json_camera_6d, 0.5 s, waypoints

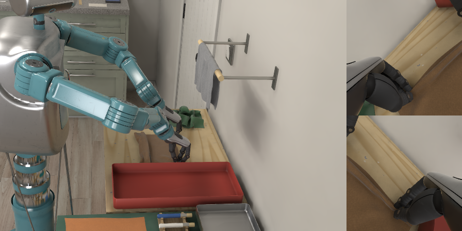R 19 172 1849, -7 89 46, 98 -3 21, 0, tips 16 39 125, 24 51 126, 4 48 125. L -10 87 2012, -6 89 46, -99 -1 -11, 0, tips 16 -43 122, 21 -55 124, 4 -53 123. Base. Camera 1019, 8 -88 -46
{"right": {"position": [0.019, 0.172, 1.849], "rotation": [-0.200, -0.463, 0.863, 0.977, -0.030, 0.210], "gripper": 0.000, "thumb": [0.016, 0.039, 0.125], "index": [0.024, 0.051, 0.126], "middle": [0.004, 0.048, 0.125]}, "left": {"position": [-0.010, 0.087, 2.012], "rotation": [0.091, 0.462, -0.882, -0.994, -0.012, -0.109], "gripper": 0.000, "thumb": [0.016, -0.043, 0.122], "index": [0.021, -0.055, 0.124], "middle": [0.004, -0.053, 0.123]}, "base": [0.000, 0.000, 0.000]}

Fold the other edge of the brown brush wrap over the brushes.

{"right": {"position": [0.018, 0.176, 1.850], "rotation": [-0.200, -0.464, 0.863, 0.977, -0.030, 0.211], "gripper": 0.000, "thumb": [0.017, 0.061, 0.116], "index": [0.019, 0.034, 0.119], "middle": [0.005, 0.042, 0.122]}, "left": {"position": [-0.011, 0.090, 2.014], "rotation": [0.099, 0.464, -0.880, -0.992, -0.019, -0.121], "gripper": 0.000, "thumb": [0.017, -0.055, 0.117], "index": [0.020, -0.044, 0.120], "middle": [0.004, -0.051, 0.122]}, "base": [0.000, 0.000, 0.000]}
